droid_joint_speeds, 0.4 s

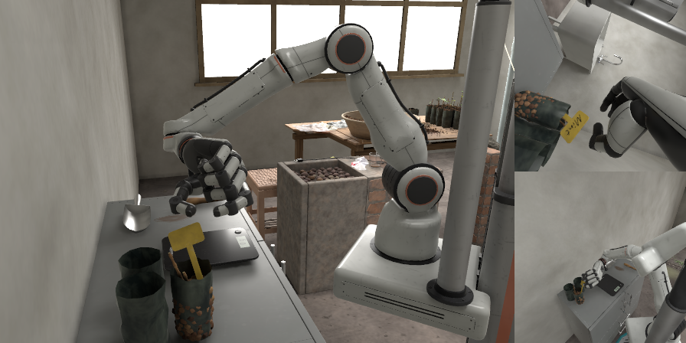R joints -31 23 99 -63 -131 24, 327 475 1012, -28 92 -26, -96 -26 9, 17, tips 24 39 155, 24 94 157, 9 62 105, -14 57 93, -30 55 84. Torso joints 384. Camera -86 990 1297, 48 -82 -30, -87 -50 -1

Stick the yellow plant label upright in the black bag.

[0.07, -0.23, 0.30, 0.00, 0.43, 0.29, 0.87, 0.000, 0.000, 0.000, 0.000, 0.000, 0.000, 0.000, 0.000, 0.000, 0.000, 0.000, 0.000, 0.000, 0.000, 0.000, 0.000]
